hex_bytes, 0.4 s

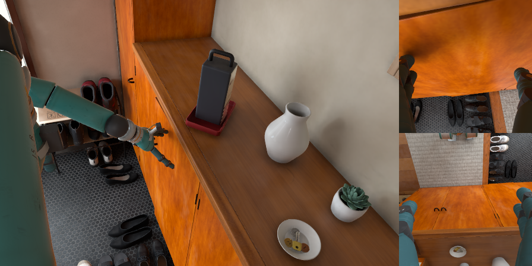R -178 364 227, 0 100 0, -39 0 92, 126, tips 0 -75 146, 12 74 147, -12 74 147. L -39 780 755, 66 68 32, 28 17 -94, 126, tips 0 75 145, 12 -74 147, -12 -74 147. Camera 1601, 7 67 74, 99 -11 0

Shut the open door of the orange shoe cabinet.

80080080080080080000080080080080080080080080080082F7A08617FD812825000800800800800800800800800800
